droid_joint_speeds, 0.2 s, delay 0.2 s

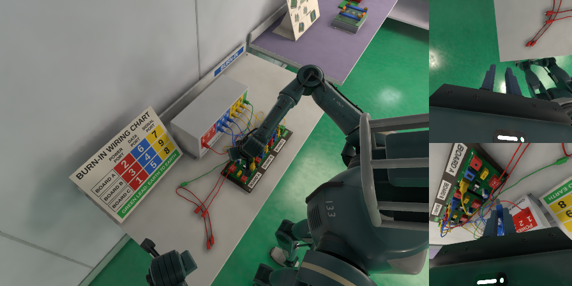R joints 104 24 -115 111 72 -80 -51, 465 -111 178, 37 -23 -90, 62 78 6, 13. L joints 78 81 -60 115 95 -102 12, 381 380 293, 8 -3 -100, -38 -92 0, 22. Torso joints 461. Base. Camera 251 398 1055, 30 -48 -82, -84 -54 1

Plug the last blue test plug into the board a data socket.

[-0.10, -0.20, -0.78, 0.85, -1.62, -0.58, 0.62, 0.93, 0.00, 0.00, 0.00, 0.00, 0.00, 0.00, 0.00, 0.80, 0.000, 0.000, 0.000, 0.00]
